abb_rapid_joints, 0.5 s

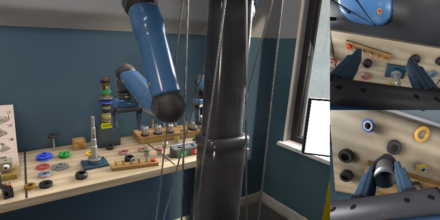R joints 15 7 96 0 -102 -40, 464 -316 140, 0 0 -100, -43 90 0, 39. L joints 4 -37 146 0 -109 -4, 202 225 222, 0 0 -100, 0 100 0, 94. Torso joints 845. Base. Camera -770 557 548, 86 -45 -24, -46 -89 2
T_ROB_R: MoveAbsJ [14.6,6.5,95.6,0.0,-102.0,-40.4], vmax, fine, tool0;
T_ROB_R: g_MoveTo 39.2;
T_ROB_L: MoveAbsJ [4.3,-37.3,146.1,0.0,-108.9,-4.3], vmax, fine, tool0;
T_ROB_L: g_MoveTo 94.0;
Set_torso [845.0];
Set_base [0.0,0.0,0.0];

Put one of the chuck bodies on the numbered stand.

T_ROB_R: MoveAbsJ [23.8,0.0,103.5,0.2,-103.3,-29.2], vmax, fine, tool0;
T_ROB_R: g_MoveTo 29.2;
T_ROB_L: MoveAbsJ [4.5,-37.3,146.1,0.0,-108.8,-4.5], vmax, fine, tool0;
Set_base [0.1,0.2,0.0];
